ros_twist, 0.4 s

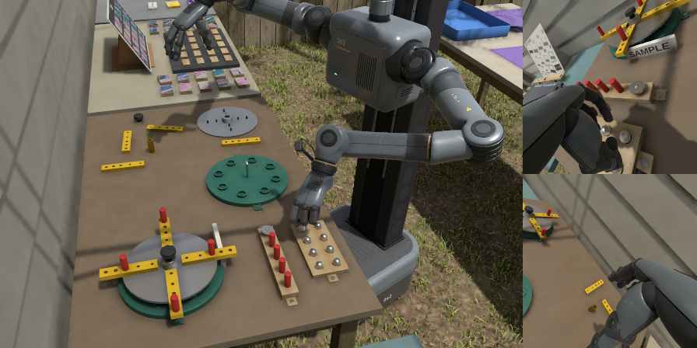R 549 -264 339, 0 0 -100, 100 0 0, 96, tips 17 -13 122, 29 106 123, 6 107 125, -18 107 121. L 543 270 49, -1 0 -100, -90 -43 0, 12, tips 18 -26 108, 26 -66 109, 6 -44 75, -13 -40 67. Base. Camera 1182 962 871, -48 -66 -58, -81 59 0

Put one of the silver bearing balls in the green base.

right_twist: {linear: {x: 0.000, y: 0.000, z: 0.000}, angular: {x: 0.00, y: 0.00, z: 0.00}}
right_gripper: {position: 0.096}
right_thumb: {thumb_x: 0.000, thumb_y: 0.000, thumb_z: 0.000}
right_index: {index_x: 0.000, index_y: 0.000, index_z: 0.000}
right_middle: {middle_x: 0.000, middle_y: 0.000, middle_z: 0.000}
right_ring: {ring_x: 0.000, ring_y: 0.000, ring_z: 0.000}
left_twist: {linear: {x: 0.003, y: -0.005, z: -0.029}, angular: {x: 0.00, y: 0.00, z: 0.00}}
left_gripper: {position: 0.012}
left_thumb: {thumb_x: 0.000, thumb_y: 0.000, thumb_z: 0.000}
left_index: {index_x: 0.000, index_y: 0.000, index_z: 0.000}
left_middle: {middle_x: 0.000, middle_y: 0.000, middle_z: 0.000}
left_ring: {ring_x: 0.000, ring_y: 0.000, ring_z: 0.000}
cmd_vel: {linear: {x: 0.000, y: 0.000}, angular: {z: 0.000}}
